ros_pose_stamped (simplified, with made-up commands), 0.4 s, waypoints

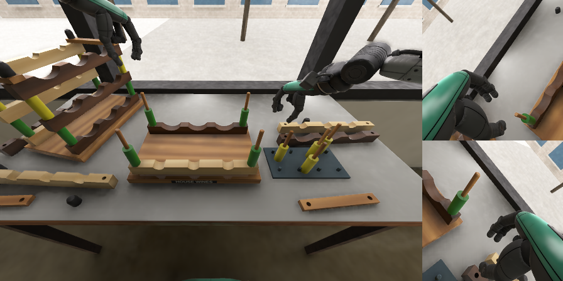R 608 -239 899, 7 1 -100, 93 36 7, 43, tips 15 17 124, 24 76 126, 6 76 125, -10 40 66, -22 39 60. L 639 222 1058, 0 0 -100, -90 44 0, 40, tips 15 -19 124, 23 -74 125, 6 -75 126, -10 -41 66, -22 -39 59. Base. Head 0 30. Camera 201 0 1185, 70 0 -71, 0 -100 0
right_pose: {position: {x: 0.6083, y: -0.2392, z: 0.8988}, orientation: {x: 0.565, y: 0.825, z: 0.024, w: 0.024}}
right_gripper: {position: 0.0434}
right_thumb: {thumb_x: 0.0149, thumb_y: 0.0173, thumb_z: 0.1242}
right_index: {index_x: 0.0241, index_y: 0.0758, index_z: 0.1256}
right_middle: {middle_x: 0.0062, middle_y: 0.0757, middle_z: 0.1250}
right_ring: {ring_x: -0.0100, ring_y: 0.0405, ring_z: 0.0661}
right_little: {little_x: -0.0216, little_y: 0.0389, little_z: 0.0599}
left_pose: {position: {x: 0.6392, y: 0.2220, z: 1.0579}, orientation: {x: -0.530, y: 0.848, z: 0.001, w: 0.003}}
left_gripper: {position: 0.0403}
left_thumb: {thumb_x: 0.0153, thumb_y: -0.0191, thumb_z: 0.1243}
left_index: {index_x: 0.0235, index_y: -0.0742, index_z: 0.1252}
left_middle: {middle_x: 0.0064, middle_y: -0.0747, middle_z: 0.1256}
left_ring: {ring_x: -0.0097, ring_y: -0.0406, ring_z: 0.0659}
left_little: {little_x: -0.0216, little_y: -0.0391, little_z: 0.0593}
base: {forward: 0.0000, left: 0.0000, turn_left: 0.000}
head: {pan: -0.003, tilt: 0.532}

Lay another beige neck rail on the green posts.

right_pose: {position: {x: 0.6509, y: -0.3783, z: 0.8630}, orientation: {x: 0.654, y: 0.756, z: 0.007, w: 0.010}}
right_gripper: {position: 0.0436}
right_thumb: {thumb_x: 0.0150, thumb_y: 0.0171, thumb_z: 0.1242}
right_index: {index_x: 0.0240, index_y: 0.0757, index_z: 0.1256}
right_middle: {middle_x: 0.0062, middle_y: 0.0749, middle_z: 0.1249}
right_ring: {ring_x: -0.0101, ring_y: 0.0406, ring_z: 0.0655}
right_little: {little_x: -0.0206, little_y: 0.0390, little_z: 0.0598}
left_pose: {position: {x: 0.6394, y: 0.2221, z: 1.0579}, orientation: {x: -0.530, y: 0.848, z: 0.001, w: 0.003}}
left_gripper: {position: 0.0399}
left_thumb: {thumb_x: 0.0152, thumb_y: -0.0191, thumb_z: 0.1243}
left_index: {index_x: 0.0234, index_y: -0.0740, index_z: 0.1252}
left_ring: {ring_x: -0.0097, ring_y: -0.0408, ring_z: 0.0661}
left_little: {little_x: -0.0214, little_y: -0.0395, little_z: 0.0589}
base: {forward: 0.0000, left: -0.0001, turn_left: 0.000}
head: {pan: -0.004, tilt: 0.531}
